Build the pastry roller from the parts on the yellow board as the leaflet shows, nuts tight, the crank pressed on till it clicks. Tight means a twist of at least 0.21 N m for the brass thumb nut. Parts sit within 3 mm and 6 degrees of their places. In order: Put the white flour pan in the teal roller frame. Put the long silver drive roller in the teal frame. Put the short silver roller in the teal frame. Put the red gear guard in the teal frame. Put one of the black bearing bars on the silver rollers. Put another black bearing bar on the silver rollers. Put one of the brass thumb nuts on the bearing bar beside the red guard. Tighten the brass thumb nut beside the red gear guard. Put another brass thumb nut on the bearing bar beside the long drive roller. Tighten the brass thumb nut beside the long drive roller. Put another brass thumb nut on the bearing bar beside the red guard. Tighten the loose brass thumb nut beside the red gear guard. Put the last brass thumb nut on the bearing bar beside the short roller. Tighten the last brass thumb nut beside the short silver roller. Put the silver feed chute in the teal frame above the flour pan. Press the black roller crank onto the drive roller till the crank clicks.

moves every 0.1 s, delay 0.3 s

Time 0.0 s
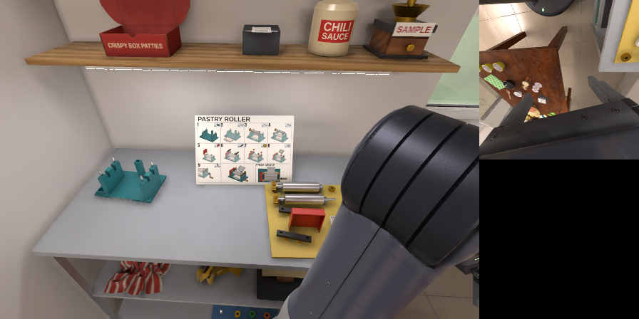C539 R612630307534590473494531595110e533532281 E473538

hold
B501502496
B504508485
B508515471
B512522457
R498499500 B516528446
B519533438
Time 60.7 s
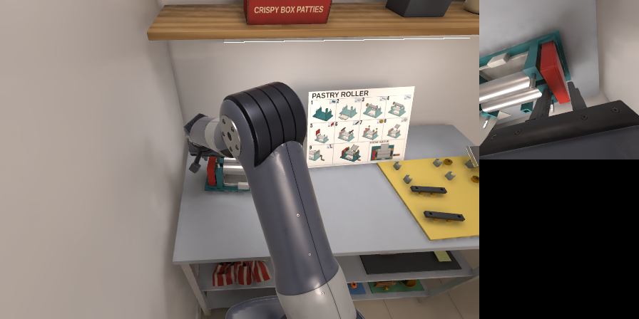C547 R475653396504591542400501507040e506549311 E497546

R502483492
R507478490499503500500
R515478490498506500503
R531481488498509501500
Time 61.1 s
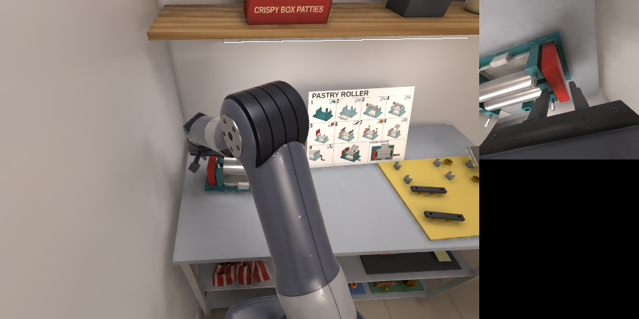C547 R475649394504590542400501507040e507547309 E497546

R546486486497511501500
R554491486497512501500
R555495486497512501500
R556497486496512501500
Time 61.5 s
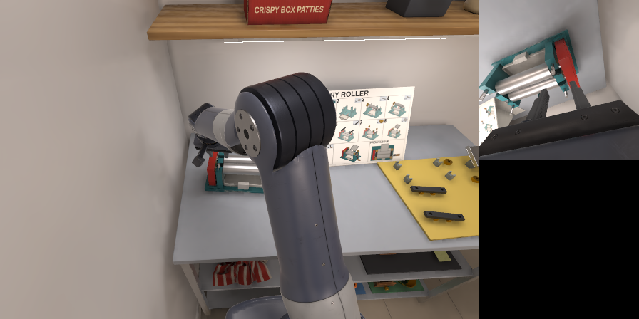C547 R484642390508592539402501517043e511543304 E497546

R556499486496512500500
R555500487497512500500
R556501486497513501500
R555502487497513502500
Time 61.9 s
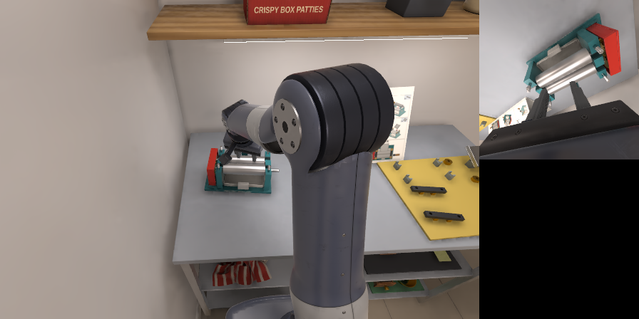C547 R511640383513594532407501537043e523537298 E497546

R555503487497513501500
R555503487497513501500
R554504487497513502500
R554504487497513502500
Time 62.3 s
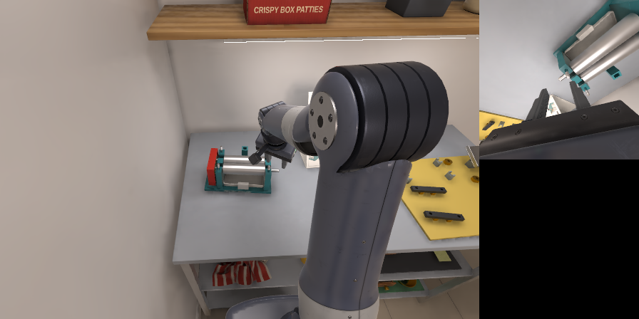C547 R535641377516596525416500554043e532535295 E497546

R554504487498513501500
R554505488498513502500
R554506488497513502500
R554506488497513502500
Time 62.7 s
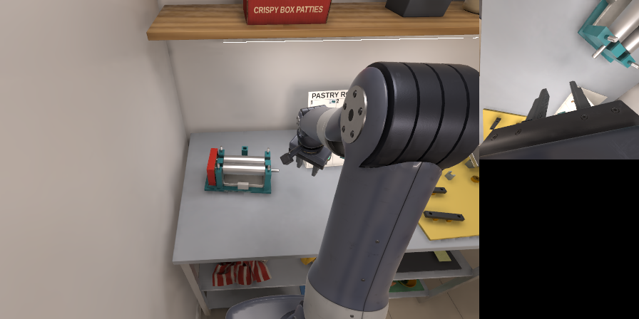C547 R559643371517597518429500570043e539535295 E497546

R554506487498513502500
R553506487498513502500
R553506488498513502500
R554507488499513503500
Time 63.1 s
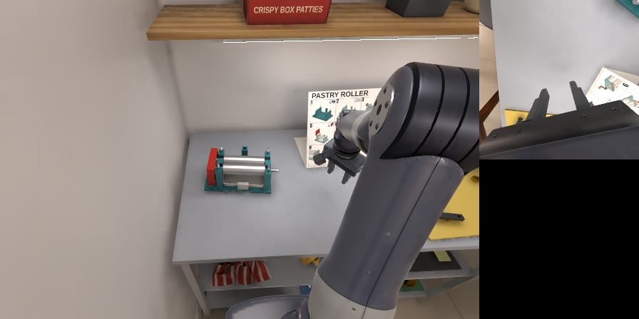C547 R582646366516598510444500583043e549537297 E497546

R553508488499513503500
R553508488499513502500
R552508489499513502500
R552508488499513503500
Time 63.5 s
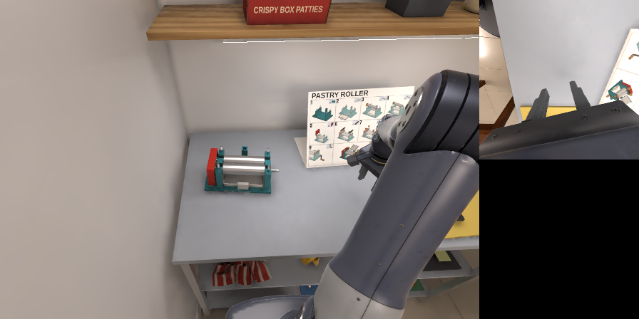C547 R606649361512599505461500592043e561541300 E497546

R552509488499512503500
R552510489499512503500
R552511489499512502500
R552511489500512502500
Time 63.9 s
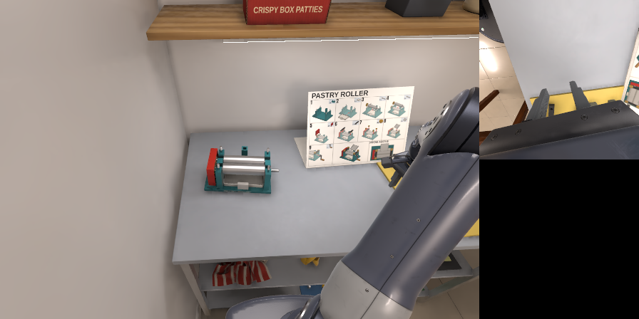C547 R629653356508600502480500598043e575549303 E497546

R551512489500512503500
R549513489500512503500
R546515490500511502500
R533514493501509501500
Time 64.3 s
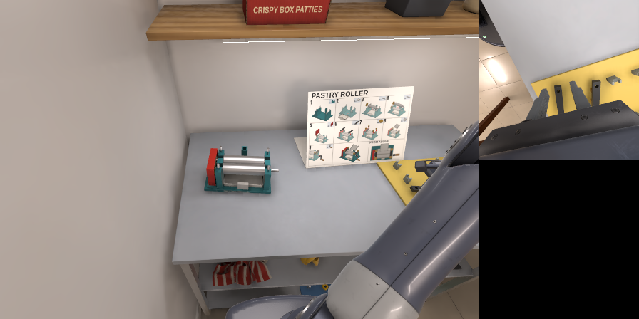C547 R652658351503600500498500600043e590562304 E497546

R519513496501507501500
R508507498
hold
hold
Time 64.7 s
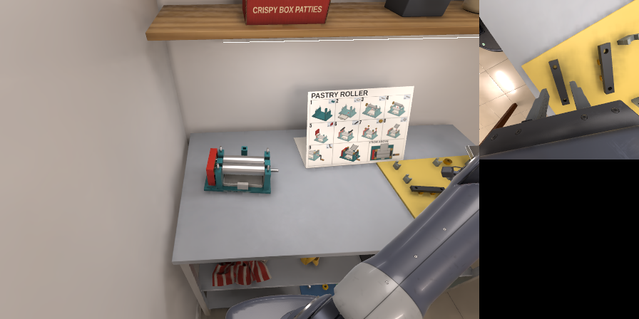C547 R667665348500600500513500599043e601575304 E497546

hold
hold
hold
R499499500
R498499500
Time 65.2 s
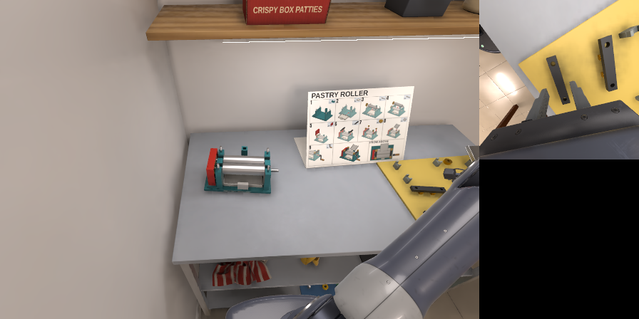C547 R667666348500600500513500599043e601576304 E497546

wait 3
R499507500
R499515500499500501500
R499517500
R500514500
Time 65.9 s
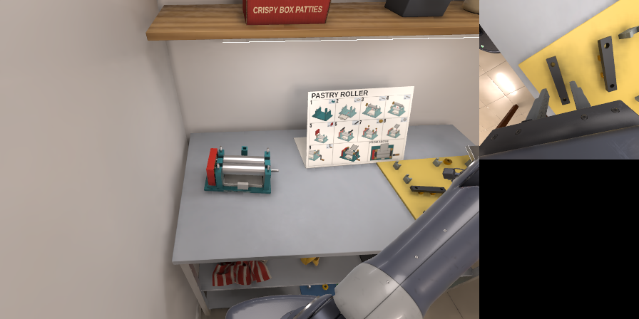C547 R667666348500600500513500599043e601576304 E497546

R500507500
hold
hold
R499499499500500499460
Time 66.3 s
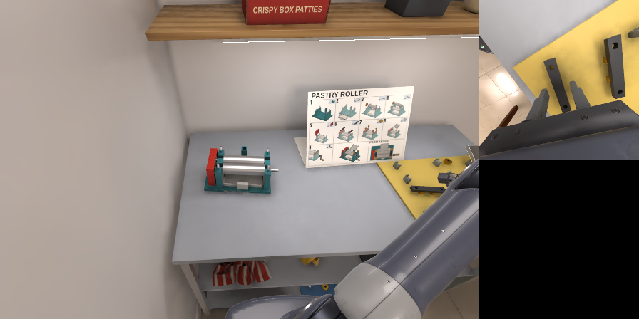C547 R667673348499600499513501599043e603580306 E497546

R499499499500500499460
R499499500500500500461
hold
hold
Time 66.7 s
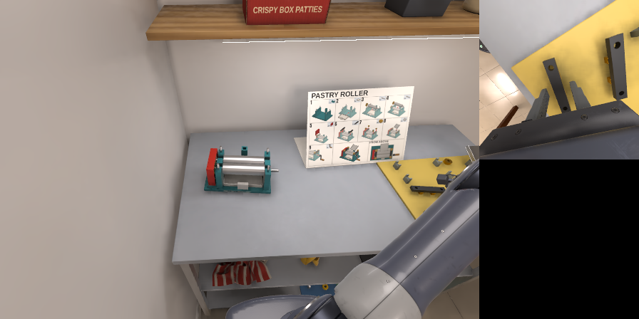C547 R667673348500600499513501599035e603580306 E497546

hold
hold
hold
R499490499
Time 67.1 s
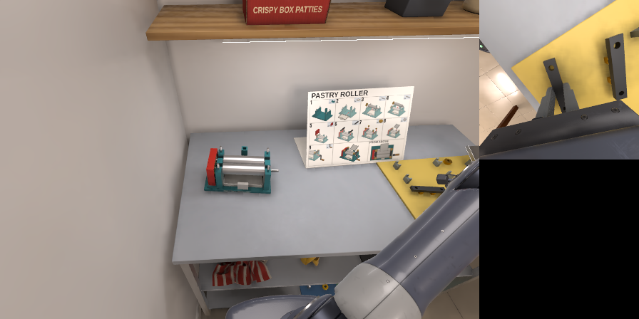C547 R667673348500600499513501599019e603580306 E497546

R496479500501501500500
R485469503501505500500
R472464506500509500500
R460466509499511500500
R453472511500512500500
R450478512500511500500
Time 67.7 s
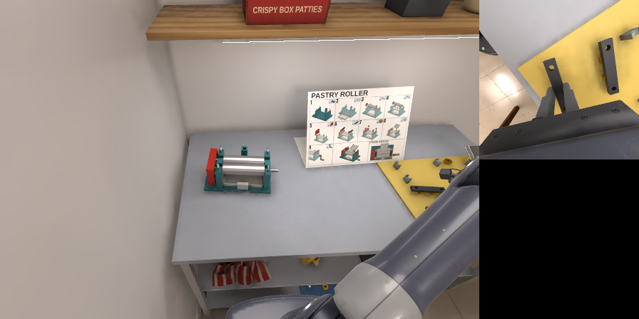C547 R663663349500600500518500598019e597570304 E497546

R448481512500511501500
R447484512500512501500
R447486512500512501500
R446488513500511501500
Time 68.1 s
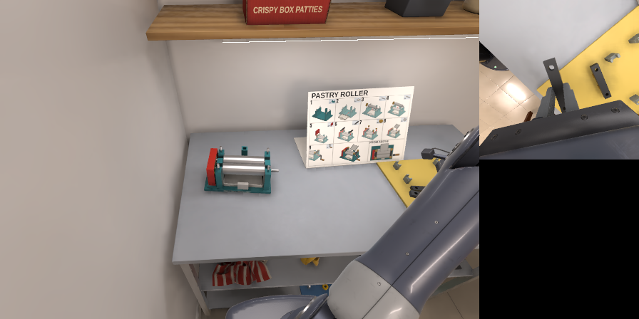C547 R646653354501600500533500594019e587559304 E497546

R447489513500511500500
R447489512500512500500
R446490512500512501500
R446491512500512501500
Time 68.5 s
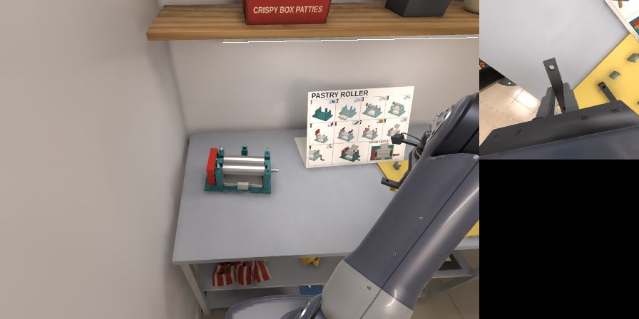C547 R619646360500600500551500586019e569547303 E497546

R446492513500512500500
R447493513500512500500
R447494513500512501500
R446494513500513501500
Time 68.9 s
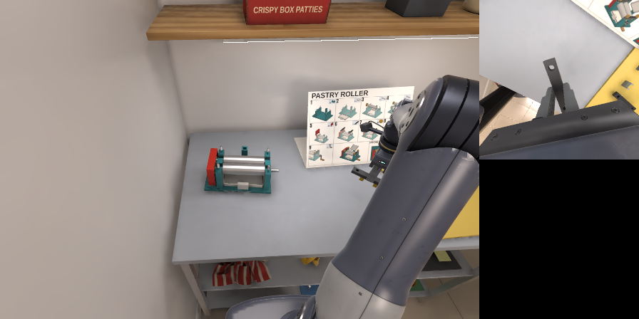C547 R596643366500600499567500575019e558541302 E497546

R446494512500513501500
R446495512500512501500
R446496512500512500500
R446496513501512500500
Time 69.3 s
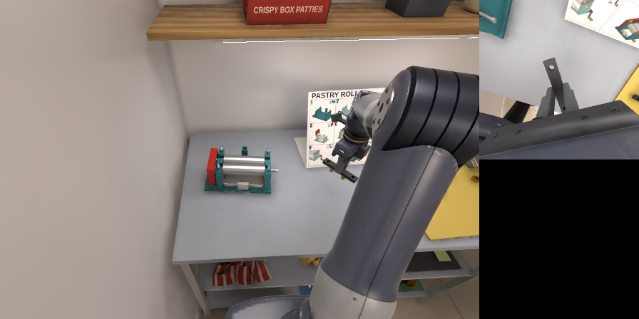C547 R572640372500600499580500561019e548539303 E497546

R446496513501512501500
R446497513500512501500
R446497513500512501500
R446498512500512501500
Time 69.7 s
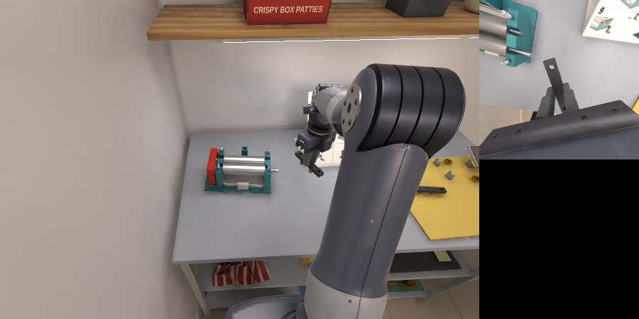C547 R549638378501600500589499545019e539539305 E497546

R447499512500512500500
R447500513500512500500
R446500513500512501500
R446501512501511501500
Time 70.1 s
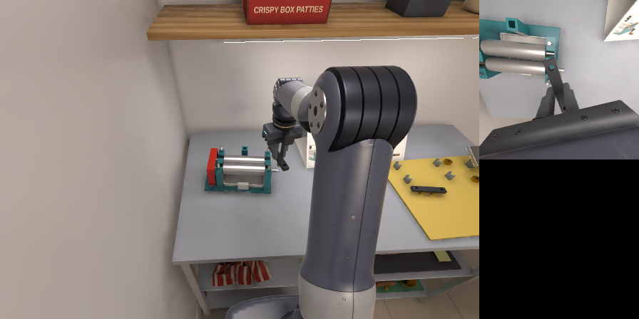C547 R528638383500600499595500530019e532541308 E497546

R447502512501511501500
R449504512500511501500
R452506511500510500500
R464509508500509500500
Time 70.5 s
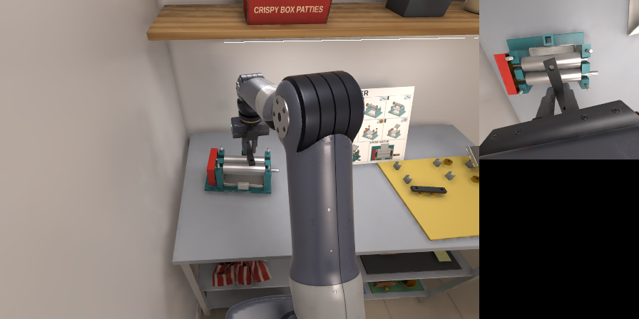C547 R501638390501600499599499510019e519548315 E497546

R478509504501507501500
R491505502
hold
R501499499500500500500
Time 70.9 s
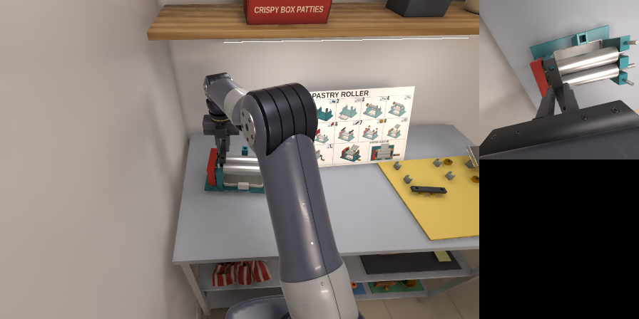C547 R483642394501600499600499495019e511555321 E497546

hold
R502500498
R503502498
R503505497
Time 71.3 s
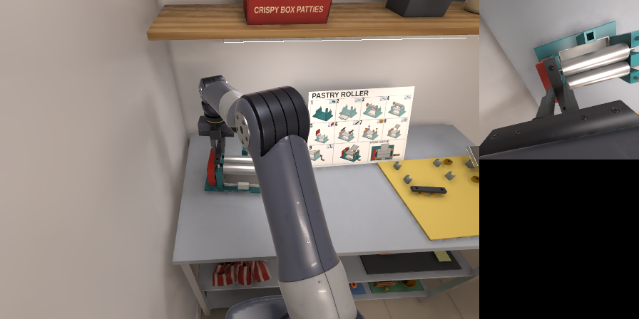C547 R481643395500600500600500494019e510556321 E497546

R502507497
R502509498
R501512499
R501514499
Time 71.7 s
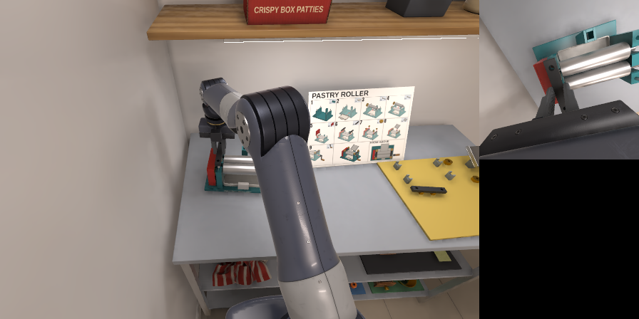C547 R482645394500600500600500494019e510556321 E497546

R501511499
R501506499
R501502499
hold
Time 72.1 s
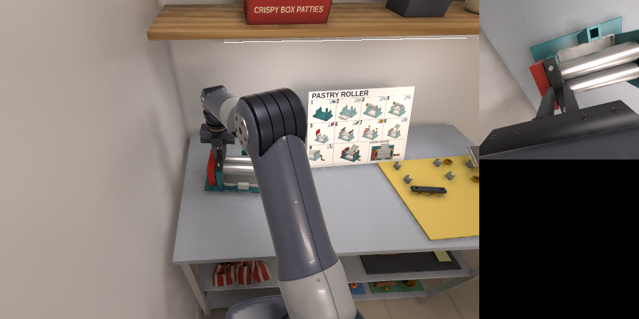C547 R482651394500600500600500494019e510557322 E497546

R501499499
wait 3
R502499499
R503499498
hold
hold
